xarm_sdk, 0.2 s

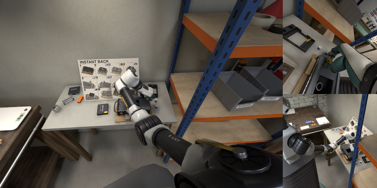R 528 -303 939, 0 0 -100, -43 -90 -1, 13, tips 16 32 124, 24 60 125, 6 60 125, -10 43 56, -22 42 51. Base. Head -26 46. Camera 67 -38 1537, 62 -30 -72, -44 -90 0
arm.set_servo_cartesian([528.3, -303.2, 938.5, -179.7, -0.1, -25.3])
arm.set_gripper_position(119)
arm.move_thumb(15.5, 31.6, 124.0)
arm.move_index(23.8, 60.0, 125.2)
arm.move_middle(6.0, 60.2, 124.7)
arm.move_ring(-10.0, 43.0, 55.9)
arm.move_little(-21.9, 41.6, 50.5)
base.move(0.0, 0.0, 0.0)
head.move(-25.8, 45.7)

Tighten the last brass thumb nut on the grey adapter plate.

arm.set_servo_cartesian([527.2, -303.2, 939.3, -180.2, 0.0, -33.3])
arm.set_gripper_position(0)
arm.move_thumb(17.0, 46.8, 118.7)
arm.move_index(22.1, 51.6, 122.3)
arm.move_middle(5.8, 53.4, 121.8)
arm.move_ring(-10.1, 43.2, 55.8)
arm.move_little(-21.5, 41.7, 50.5)
